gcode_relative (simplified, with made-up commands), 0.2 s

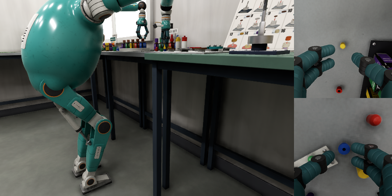R 536 -191 901, -1 0 -100, 43 90 0, 24, tips 0 -21 145, 12 20 147, -12 20 147. L 607 177 971, 0 0 -100, 100 0 0, 24, tips 0 22 146, 12 -20 146, -12 -20 146. Base. Camera -270 -1100 883, 56 78 -28, 81 -58 -2

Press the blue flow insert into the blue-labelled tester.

T1 G91 G1 X-0.2 Y0.7 Z-8.1
T2 G91 G1 X0.0 Y0.0 Z0.0 A0.0 B0.0 C0.0 S24.1
